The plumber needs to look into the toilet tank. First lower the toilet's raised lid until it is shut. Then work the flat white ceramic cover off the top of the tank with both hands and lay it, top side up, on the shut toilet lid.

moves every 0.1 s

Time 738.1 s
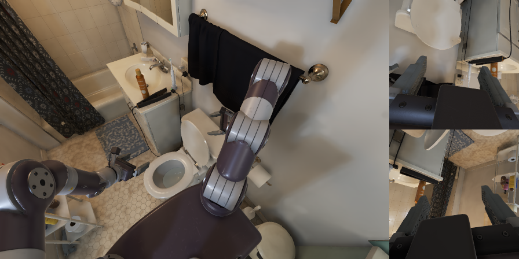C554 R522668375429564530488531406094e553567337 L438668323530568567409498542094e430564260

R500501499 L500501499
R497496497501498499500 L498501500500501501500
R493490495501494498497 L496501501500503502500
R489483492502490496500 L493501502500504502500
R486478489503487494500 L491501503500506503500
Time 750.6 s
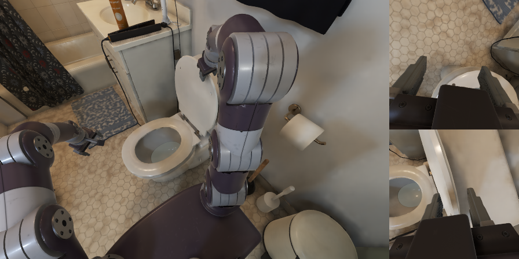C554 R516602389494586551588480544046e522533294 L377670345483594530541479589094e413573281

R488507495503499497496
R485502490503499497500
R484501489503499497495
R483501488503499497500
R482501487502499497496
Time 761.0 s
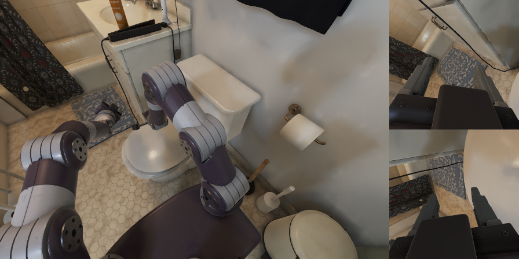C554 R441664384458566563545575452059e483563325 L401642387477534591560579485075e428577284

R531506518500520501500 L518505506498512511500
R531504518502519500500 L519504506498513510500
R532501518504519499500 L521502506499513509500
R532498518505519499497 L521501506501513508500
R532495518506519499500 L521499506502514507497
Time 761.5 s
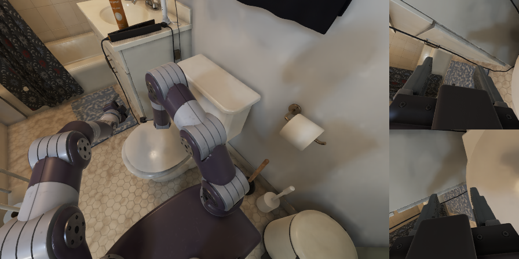C554 R456664393480562576528578443056e484565328 L410643391492533594541587473075e429579286

R531493517508518498500 L521498506503514506500
R531489516509518498500 L521496506504514506500
R530487514510518499500 L521495505505514506500
R529484513511517499500 L520493504505514505500
R527483511512516498500 L520493504506513505500
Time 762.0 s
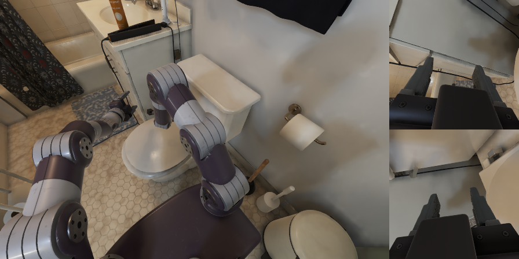C554 R472658401507549587511586450056e484567330 L421641394512527596524593471072e428581287

R526480510513515498500 L519491504507513505500
R525479508513515498500 L518490503507513505497
R524476507514515499500 L517490501508512504500
R523474505515514499500 L517489501509512504500
R521473503516513499500 L516488501509512505500
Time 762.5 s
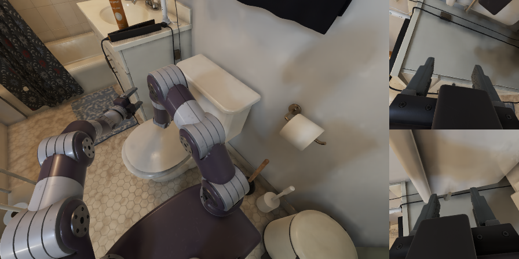C554 R487645406534525591501596474056e484568331 L432635396534515593508598482069e427584289

R519473501516512499500 L514488500509511505500
R516474500515511499500 L513489499509510504500
R513476499514510499500 L511489498509509503500
R510480498512508499500 L508490498508508503500
R507485497509505499500 L506493498506506503500
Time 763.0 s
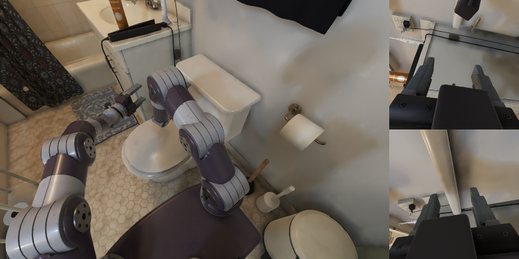C554 R494633406548504587499600496056e483570331 L437629396548505588500600495069e425588291

R503491498505503499500
R501497499 L501500499
hold
hold
R505501508500500500497
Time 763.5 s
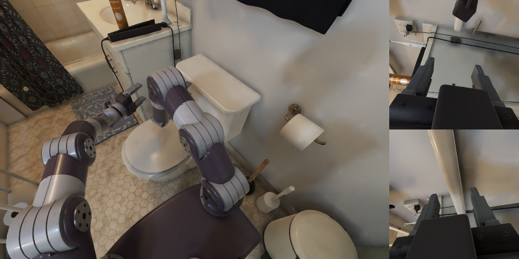C554 R495631406551500586500600500056e483570331 L438628395550503587498600498069e425588291

R509502516
R511502518
R510501516
R508500514
R507500510
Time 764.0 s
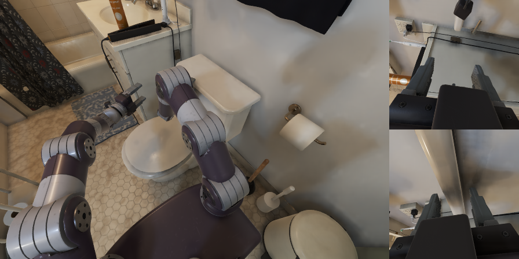C554 R500632415551500586500600500053e487572336 L438628395550503587498600498069e425588291

R503500505
hold
hold
R500500499500500500460
R501500499500500500460
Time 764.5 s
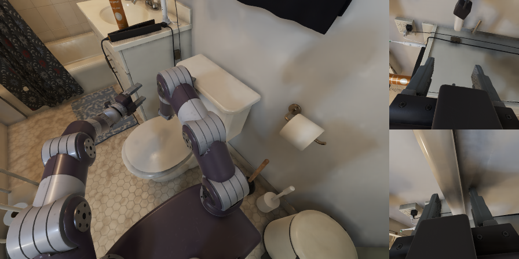C554 R501631416551500586500600500036e488572337 L438628395550503587498600498069e425588291

R501500499500500500460
R500501499500500500490
R500501499500500500490
R500501499500500500490
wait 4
R501495500498500503500
R500489499496499506500
R494486493496498506500
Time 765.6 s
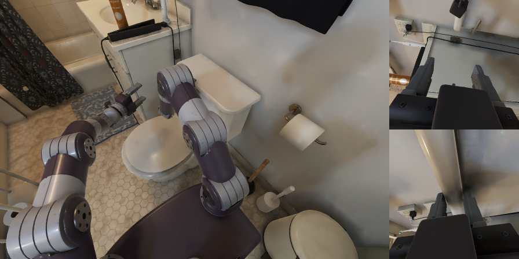C554 R501631416550503586498600498032e489569335 L438629395550503587498600497069e425588290

R487488486498496504500
R481492481500495502500
R478493478501495501500
R474493473501495500500 L500499498
R471492472502496499500 L498499497
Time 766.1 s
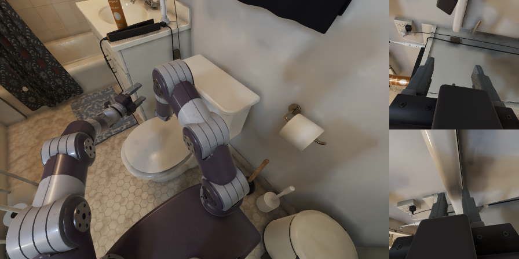C554 R495629410544509590494600494028e486564328 L438629395550503587498600497069e425588290

R476498474501498499478
R487502485 L501502501
hold
R500500499 L501500499
hold
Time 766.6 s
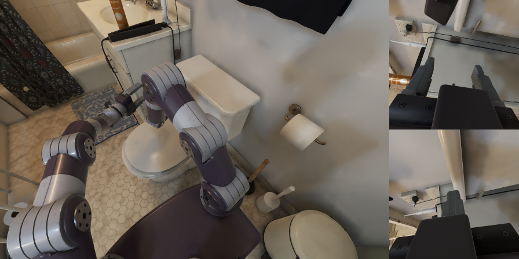C554 R487627402541507591495600495000e483563325 L438628396550503587498600498069e425588291

hold
R500500499500500500540
R500500499500500500540
R500500500500500500537
L501500500
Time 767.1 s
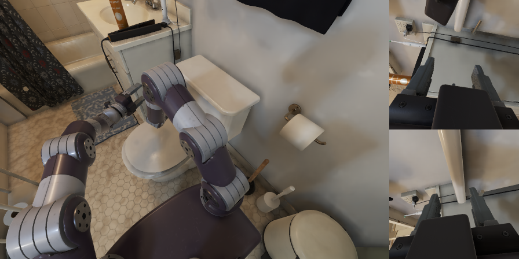C554 R487627401541507591495600495053e483563325 L438628395550503587498600498069e425588291

R501501500
R506503503501502499500
R513505508502504498500
R518507512503505497500
R520508514503506497500
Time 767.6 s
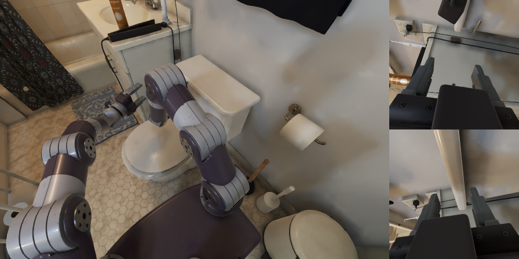C554 R492629405546503589497600498055e483567329 L438628396550503587498600498069e425588291

R520507516502505498500
R517504518502503498500
R513502516501501499500
R508501512
R506500509
